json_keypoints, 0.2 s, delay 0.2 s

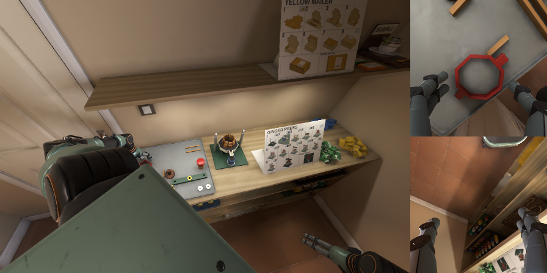R 420 -269 1036, 25 0 -97, 0 100 0, 126, tips 0 -75 146, 12 74 147, -12 74 147. L 193 668 910, 4 -11 -99, -99 -16 -2, 101, tips 0 59 145, 12 -58 147, -12 -58 146. Base. Head 41 48. Camera 111 54 1705, 50 44 -74, 66 -75 0
{"right": {"points": [389.8, -268.8, 1152.1, 420.1, -341.8, 1036.0, 420.2, -195.7, 1036.0], "thumb": [0.0, -74.9, 145.6], "index": [11.5, 73.6, 146.7], "middle": [-11.5, 73.6, 146.7]}, "left": {"points": [188.5, 681.2, 1029.7, 133.3, 658.8, 909.3, 252.5, 678.0, 911.6], "thumb": [0.0, 59.5, 145.3], "index": [11.5, -58.5, 146.5], "middle": [-11.5, -58.2, 146.4]}, "base": [0.0, 0.0, 0.000], "head": [0.723, 0.836]}

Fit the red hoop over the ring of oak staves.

{"right": {"points": [389.7, -268.9, 1152.1, 420.0, -341.8, 1035.9, 420.1, -195.7, 1036.1]}, "left": {"points": [189.3, 679.8, 1006.0, 140.0, 659.1, 886.0, 245.6, 676.1, 887.4], "thumb": [0.0, 52.5, 145.3], "index": [11.5, -50.8, 146.5], "middle": [-11.5, -49.0, 146.3]}, "base": [0.1, 0.0, 0.000], "head": [0.721, 0.837]}
